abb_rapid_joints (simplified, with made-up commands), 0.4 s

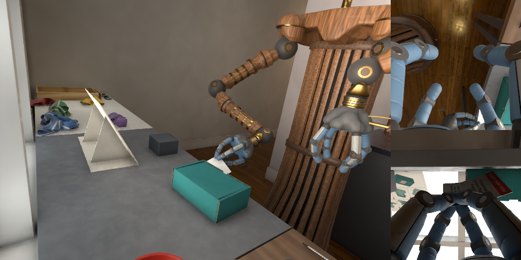R joints 38 56 -136 113 -31 -95 68, 616 -77 921, 95 -6 -31, 27 69 67, 2, tips 0 -10 179, 11 0 180, 0 11 179, -12 0 179. L joints 65 109 -119 134 84 -57 -63, 477 318 1067, 0 0 -100, 63 77 0, 83, tips 0 51 179, 51 0 179, 0 -51 179, -51 -1 179. Torso joints 477. Base. Camera 1262 598 1323, -57 -77 -29, -82 56 11
T_ROB_R: MoveAbsJ [38.0,56.4,-135.9,112.5,-30.8,-95.0,68.1], v10, fine, tool0;
T_ROB_R: g_MoveTo 1.9;
T_ROB_R: Set_thumb [0.0,-10.4,178.8];
T_ROB_R: Set_index [10.9,0.2,179.5];
T_ROB_R: Set_middle [-0.2,11.1,179.3];
T_ROB_R: Set_ring [-11.8,0.2,178.7];
T_ROB_L: MoveAbsJ [64.7,109.1,-118.5,134.1,84.3,-56.6,-62.9], v10, fine, tool0;
T_ROB_L: g_MoveTo 83.1;
T_ROB_L: Set_thumb [0.0,51.2,179.1];
T_ROB_L: Set_index [50.9,-0.3,178.8];
T_ROB_L: Set_middle [0.1,-51.5,178.6];
T_ROB_L: Set_ring [-51.3,-0.5,178.5];
Set_torso [477.3];
Set_base [0.0,0.0,0.0];

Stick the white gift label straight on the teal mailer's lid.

T_ROB_R: MoveAbsJ [38.3,57.3,-134.8,114.6,-28.4,-95.1,66.6], v30, fine, tool0;
T_ROB_R: g_MoveTo 0.0;
T_ROB_R: Set_thumb [0.0,-2.3,174.9];
T_ROB_R: Set_index [-2.1,0.3,172.5];
T_ROB_R: Set_middle [-0.1,0.6,173.2];
T_ROB_R: Set_ring [-2.4,-0.1,173.5];
T_ROB_L: MoveAbsJ [64.7,108.6,-118.3,133.2,85.0,-56.2,-63.9], v20, fine, tool0;
T_ROB_L: g_MoveTo 82.3;
T_ROB_L: Set_thumb [0.0,50.4,179.0];
T_ROB_L: Set_index [49.4,-0.3,178.8];
T_ROB_L: Set_middle [0.1,-50.5,178.6];
T_ROB_L: Set_ring [-50.3,0.0,178.5];
Set_base [-0.2,0.0,0.0];
